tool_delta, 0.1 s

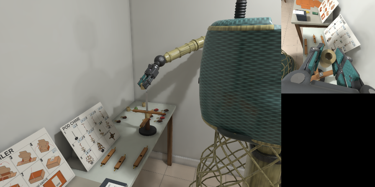R 2 409 1366, -57 62 -54, -69 -1 73, 34. Base. Camera 803, -1 33 94, 100 4 0

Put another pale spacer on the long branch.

R500501500500500500490 B500500500
